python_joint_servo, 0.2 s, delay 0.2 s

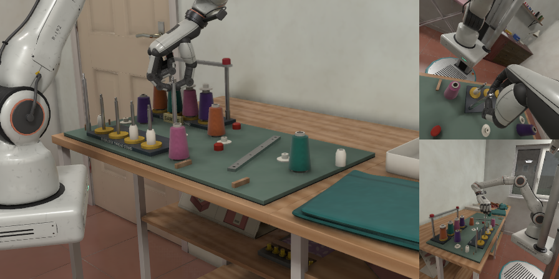R joints -37 29 77 -32 135 160, 420 328 168, 0 -1 -100, -99 -11 0, 0, tips 24 51 155, 26 80 156, 9 64 89, -15 61 79, -31 60 72. Torso joints 424. Base. Camera 281 -1173 466, 15 95 -28, 99 -17 -3
arm.servo_j([-0.641, 0.500, 1.351, -0.565, 2.357, 2.795])
arm.gripper.move(0.000)
arm.move_thumb(0.024, 0.051, 0.155)
arm.move_index(0.026, 0.080, 0.156)
arm.move_middle(0.009, 0.064, 0.089)
arm.move_ring(-0.015, 0.061, 0.079)
arm.move_little(-0.031, 0.060, 0.072)
torso.move(0.424)
base.move(0.000, 0.000, 0.000)

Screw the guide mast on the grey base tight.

arm.servo_j([-0.643, 0.499, 1.354, -0.583, 2.363, 2.748])
arm.move_thumb(0.024, 0.050, 0.155)
arm.move_index(0.026, 0.080, 0.157)
arm.move_little(-0.031, 0.059, 0.072)
